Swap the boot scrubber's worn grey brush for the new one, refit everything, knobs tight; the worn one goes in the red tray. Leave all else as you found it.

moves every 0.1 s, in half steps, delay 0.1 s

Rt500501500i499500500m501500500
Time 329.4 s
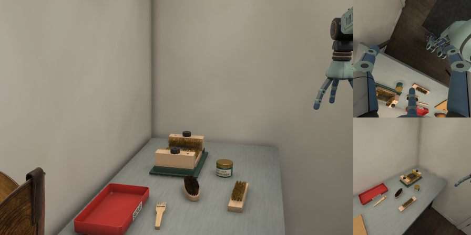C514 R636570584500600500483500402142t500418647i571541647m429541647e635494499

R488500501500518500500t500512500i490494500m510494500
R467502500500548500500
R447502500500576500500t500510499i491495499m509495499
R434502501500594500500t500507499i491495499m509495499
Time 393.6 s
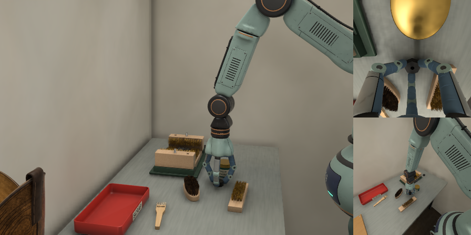C514 R535629556500600500572500431028t500478646i519512646m480510646e569487546

R500498500t500495500i504503500m496503500
R500482500t500483500i515509499m486509500
R500464500t500473501i523513500m477514501
R498452500500506500500t500466500i530517500m470518500
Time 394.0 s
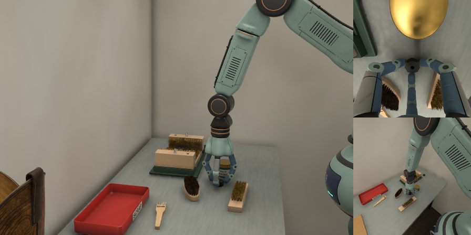C514 R535627556500600499571500430042t500471646i525515647m475513646e570486546

R497452503500512500500t500475500i523513500m477514500
R491456506500518500500
R488458509500524500500
R482460512500526500500
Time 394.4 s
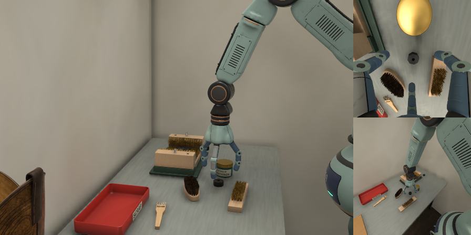C514 R534617557500600500565500424108t500438647i553531647m446530647e575480544

R475464516500526500500t500499500i501500500
R468470520500526500500
R464474523500528500500
R461478528500530498500
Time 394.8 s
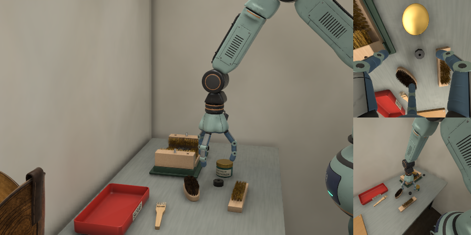C514 R529609560499600500549500413111t500436647i555532647m445531647e578477544

R459480528500530500500
R456484529500530500500
R456488529500528500500
R456492531500528500500
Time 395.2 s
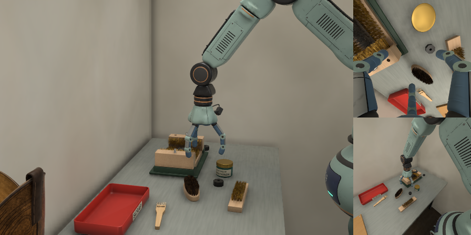C514 R520605566500600500528500404112t500436647i555532647m445531647e576479546

R456494531500530500500
R456496531500530500500
R457498529500528502500
R459498526502526501500
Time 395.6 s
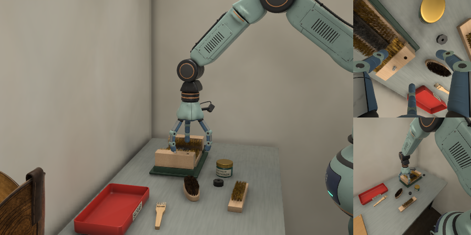C514 R510603572500600499506499400112t500436647i555532647m445531647e572485549

R464500523502524500500
R470504520500520500500
R476506518500516502500
R484508512500514502500
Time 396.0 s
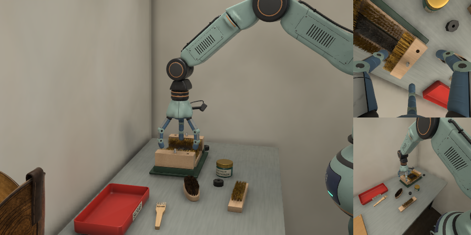C514 R502603577500600500488500401112t500436647i555532647m445531647e568491552

R489514507500512500500
R495530503
R498542500500504500500
R500544500
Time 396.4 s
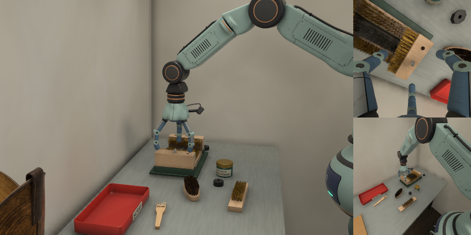C514 R500607579500600500480500402112t500436647i555532647m445531647e566496553

R500538500
R500524500
R500508500
hold
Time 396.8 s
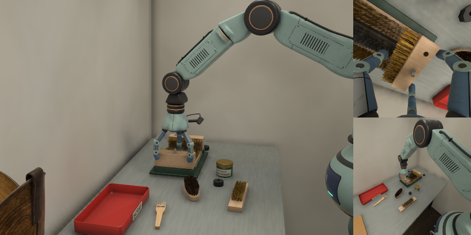C514 R499615579500600500479500402112t500436647i555532647m445531647e564500554

hold
Rt500510500i493496500m507496500
Rt500516501i489493501m511494501
Rt500508503i495497502m506497502
Rt500505503i496497502m504498502
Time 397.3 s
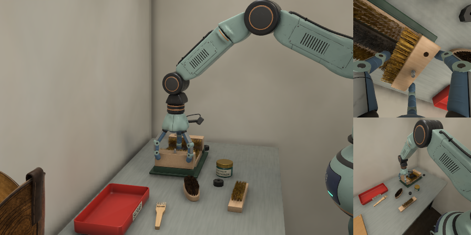C514 R500615579500600500479500402098t500444647i550529647m450528647e564500554

Rt500503503i496498502m504498502
Rt500505503i496497502m504498502
Rt500508502i496497502m504497502
Rt500512501i496497502m504497502
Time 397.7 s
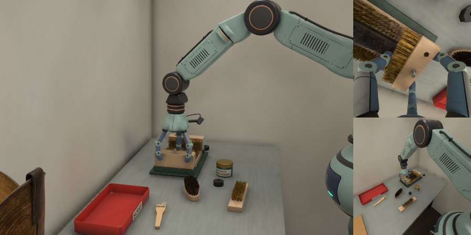C514 R500615579500600500479500402091t500445651i546527649m454527649e564500554

Ri496497502m504496502
Ri495495502m505495502
hold
Ri497495500m503495500
R500500498
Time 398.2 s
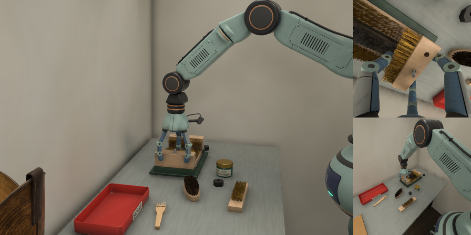C514 R500615580500600500479500402087t500447652i543527652m457526652e564500554

R500484498
R500466498
R498450499
R500446498
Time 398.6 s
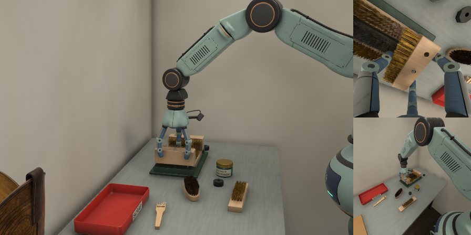C514 R500610579500600500479500402087t500447652i543526652m457526652e565498554

R500444498
R498444499
R498450499
R497460495
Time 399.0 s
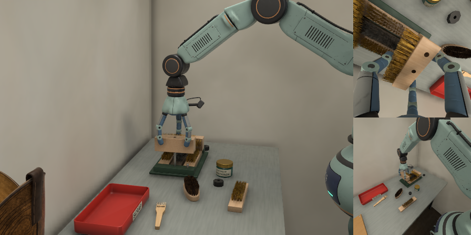C514 R500599579500600500479500402087t500447652i543527652m457526652e568492552

R487474479
R476488458
R462498437
R453508423
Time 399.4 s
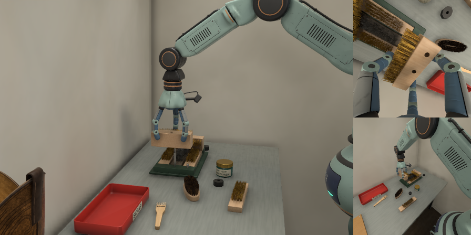C514 R496594573500600500479500402087t500447652i543527652m457527652e568490549

R450520419
R456532426
R469546446
R482556467
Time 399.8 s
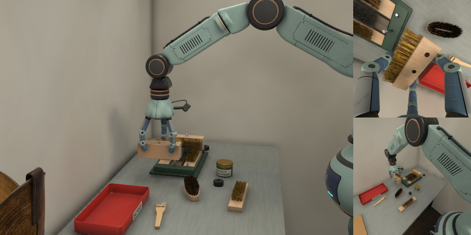C514 R486600556500600500479500402087t500447652i543527652m457527652e562496542

R492564485
R497566497
R500564500
R500556502
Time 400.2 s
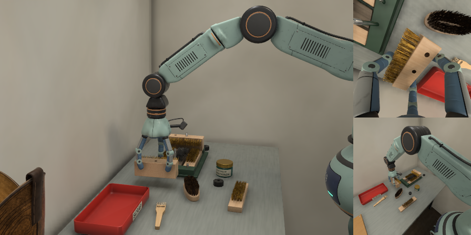C514 R485614553500600500479500402087t500447652i543527652m457527652e557505540

R502542501
R502524500
R500510500
hold
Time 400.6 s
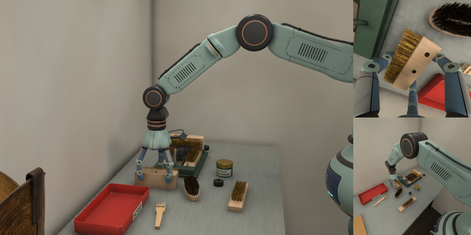C514 R485622553500600500479500402087t500447652i543527652m457527652e555511541

hold
Rt500483498i510506499m488507499
Ri512506499m488506499
Rt500483497i512506498m488506498
Rt500487496i508503498m493503498
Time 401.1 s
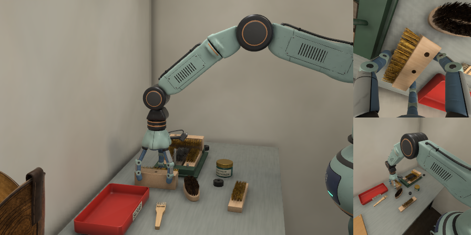C514 R485622553500600500479500402105t500436651i550531651m450531652e555511541

Rt500494496i505501497m495501497
Rt500499497i505501497m495501497
Rt500505499
Rt500506500i501500498m499500498
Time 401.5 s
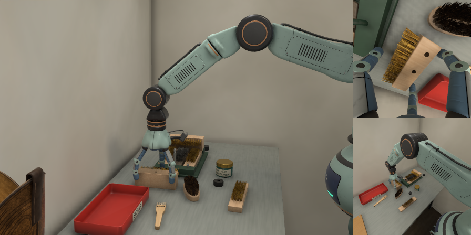C514 R485622553500600500479500402122t500426647i557533649m443533649e555511541

hold
Rt500503500
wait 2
R500482500t500504500i497499500m503499500
R500460500500504500500t500504501i493496501m506496501
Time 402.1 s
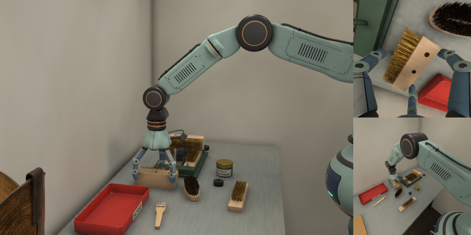C514 R485622553500600500479500402118t500433646i558533647m442533647e555511541

R500438502500518500500t500502500i498499500m502499500
R504430507500534500500t500505501i492495501m508495501
R508426525500558500500t500500499i501501500m499501500
R517432545500578500500t500505500i493496500m507496500
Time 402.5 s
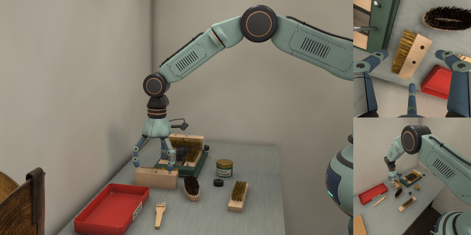C514 R485610554499600500466500406109t500437647i553531647m446531647e558503541

R524444568500590500500t500498499i504502499m496502499
R530456583500596498500t500498500
R532470591500600498500
R535480596500602500500
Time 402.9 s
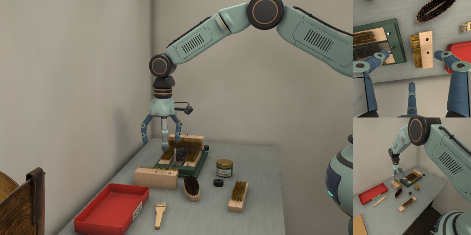C514 R490598568500600500416500446107t500437646i553531647m447531647e564495547

R536490598500600500500
R536494598500600500500
R536498598500602500500
R536502598500602500500
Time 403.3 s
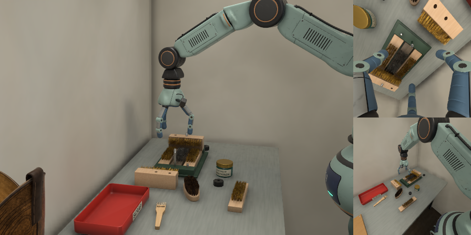C514 R497595589500600500402500519111t500436647i555532646m445532647e568495557

R535506596500600500500
R536510598500602500500
R535516596500600498500
R535522595501598498500
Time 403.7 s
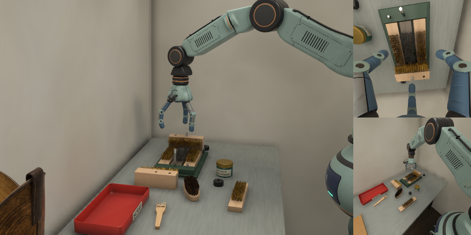C514 R504596611499600499442500582112t500436647i555532646m445532647e571499568

R529534579502590500500
R523544560502578500500
R514552534500554500500
R505558513500532502500
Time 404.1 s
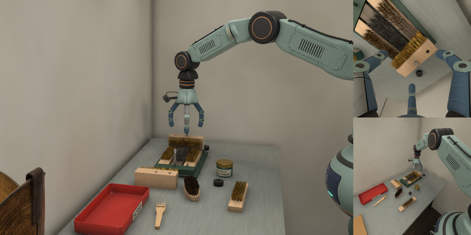C514 R510603628500600499507501600112t500436647i555532646m445532647e573509578

R501554504502514501500
R500542500502504500500
R500524498
hold
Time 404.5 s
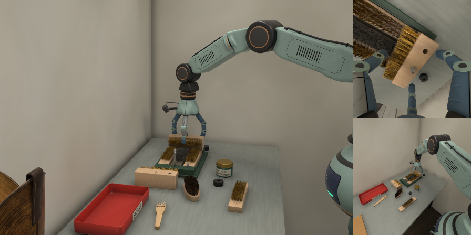C514 R511614630500600500522500598112t500436647i555532646m445532647e572515580

hold
hold
Rt500517501i489494501m511494501
Rt500515502
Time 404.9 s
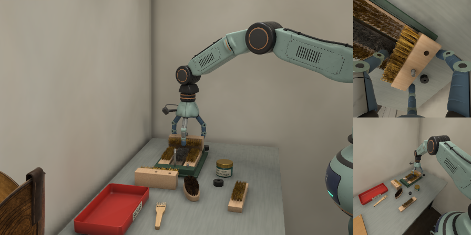C514 R511615630500600500521500598111t500437647i555532646m445532647e572516580

Rt500507503i496498503m504498503
Rt500504503i496498502m504498502
Rt500504503i496497502m504497502
Rt500507502i495497502m505497502
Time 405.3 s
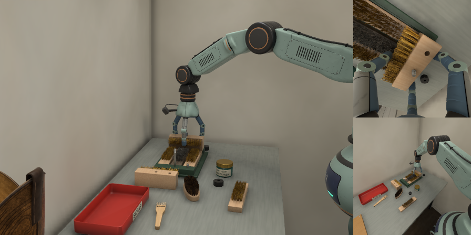C514 R511615630500600500521500598093t500445650i547527649m453527649e571516580

Rt500511502i495497502m505497502
Rt500514501i496497502
Ri495495501m506495501
Ri495494501m505494501
hold
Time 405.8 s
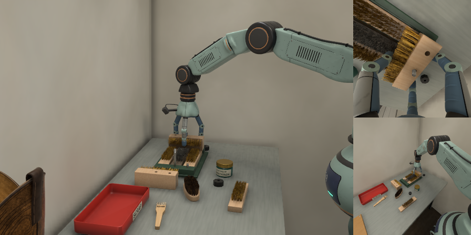C514 R511615630500600500521500598087t500447652i543527651m457527651e572515580

Rm503494501
R500500502
R500486502
R501468504
R501452504
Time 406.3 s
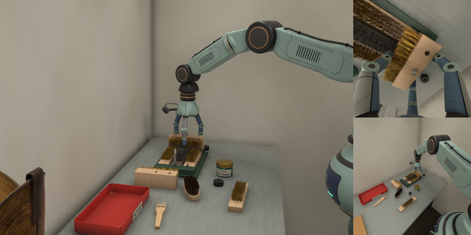C514 R511613630500600500521500598086t500447652i542526652m457526652e572515580

R500444502
R500442502
R500446502
R500452502
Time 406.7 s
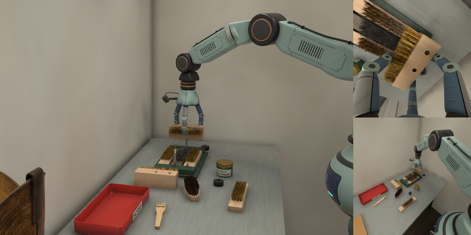C514 R511602630500600500521500598086t500447652i542526652m457526652e573509579

R504458501
R521470495
R543484484
R568494474
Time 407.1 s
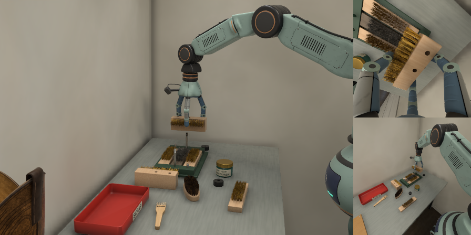C514 R514595629500600500521500598086t500447652i542527652m457527652e576503577

R585502468
R596512463
R596520461
R592534464
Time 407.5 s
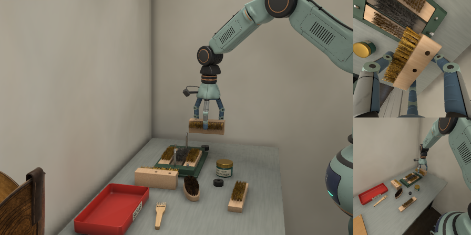C514 R535597621499600500521500598086t500448652i541527652m457527652e586484572

R585550468
R570568473
R549578480
R528576489
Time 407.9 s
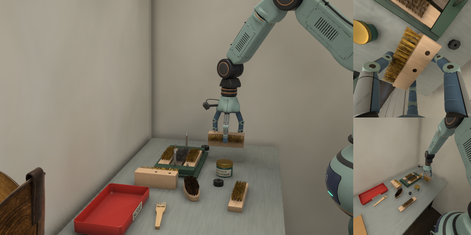C514 R550609616499600500521500598086t500448652i541527652m457527652e589482573

R513564495
R505546497
R502524500
R500508500
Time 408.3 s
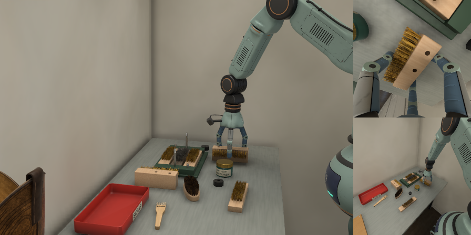C514 R552622615500600500521500598086t500448652i541527652m457527652e586489577

hold
hold
Rt500490498i509505499m492505499
Rt500483498i512506499m488507499
Rt500483498i512506499m488506499
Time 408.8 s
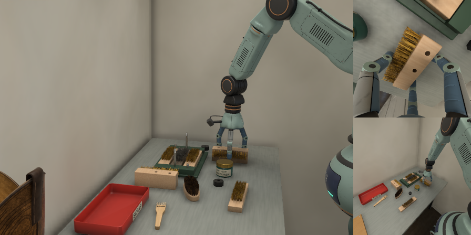C514 R552622615500600500521500598088t500446652i542527652m457528652e586489578

R500502500t500484496i509504498m492503498
Rt500494497i505501498m495501498
Rt500498497i505501498m495501498
Rt500503498i505501497m495502497
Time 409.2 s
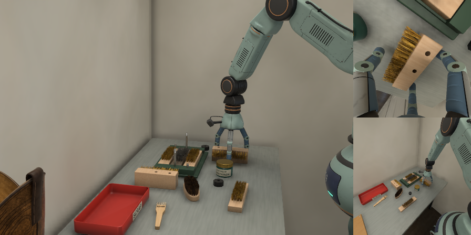C514 R552623615500600500521500598119t500426648i555533650m445533651e586490578

Rt500505499i504502497m496502497
Ri502501498m497502498
Rt500503500i500500499m499500499
Rm501499499
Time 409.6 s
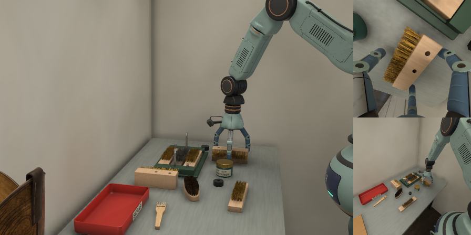C514 R552623615500600500521500598122t500431647i559534647m439535648e586490578

hold
R500496500t500493500i507504499m494503499
R500480500t500486500i513507499m488507499
R498462500t500488500m489506500
R498452500500494500500t500493500
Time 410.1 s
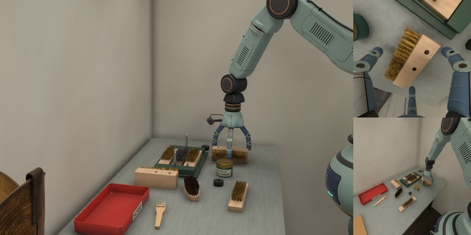C514 R552620615500600500521500598141t500422647i568539646m432539646e587488577

R491452498500484500500
R470460493500460500500
R445470484500436500500
R423482477500416500500
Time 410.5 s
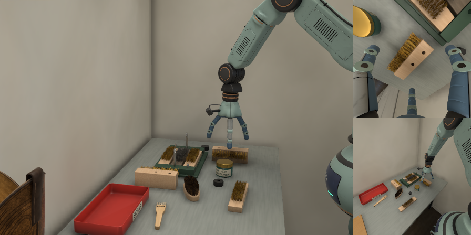C514 R546610613500600500493500600142t500418647i571541646m429541647e587483572

R408492475500404500500
R401498472500398500500
R403504472500398500500
R407512473500402500500
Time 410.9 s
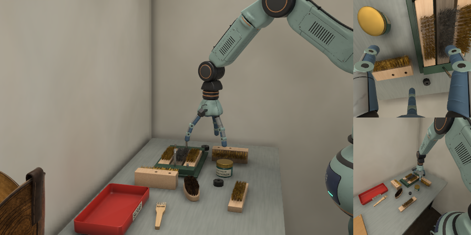C514 R528608608500600500434500575142t500418647i571541646m429541647e581487569

R418520476500412500500
R447530486500436502500
R473538492499458502500
R489540496499480502500
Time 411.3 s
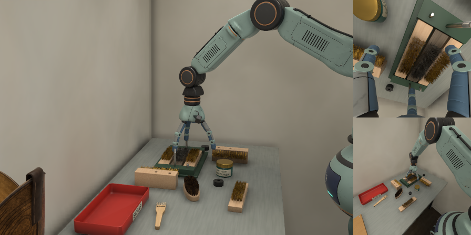C514 R514614603500600500404500527142t500418647i571541646m429541647e572497566

R498540499
R500524500
R500508502
hold
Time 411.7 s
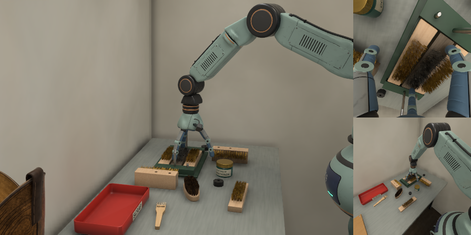C514 R513620603500600499402500521142t500418647i571541646m429541647e569502568

R502500500
Ri499500500m498502498
Ri492495503m505497502
Ri490494504m510494504
Ri490494504m510494504
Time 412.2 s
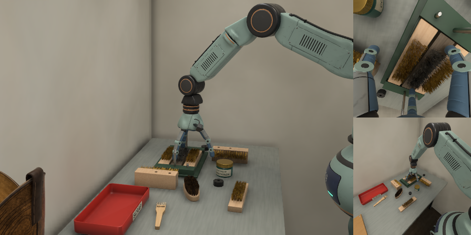C514 R513620603499600500402500522142t500418647i568539647m430540647e569502568

Ri490494503m510494503
Ri490494503m510494503
Ri489495503m511495503
Ri489496502m511496502
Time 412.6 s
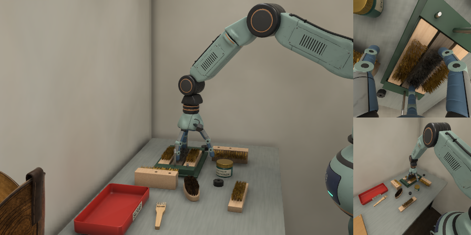C514 R513620603499600500402500522132t500418647i561534650m438534650e569502568

hold
hold
R500482500i489497502
R500462500
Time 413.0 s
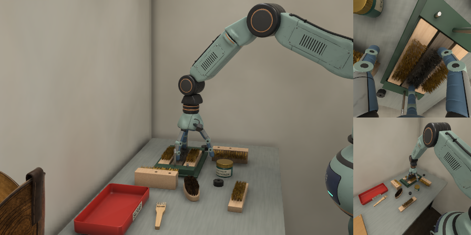C514 R513620603499600499402500522131t500418647i560533650m439534650e569502568

R500444500
R500438500
R500436502
R500438502
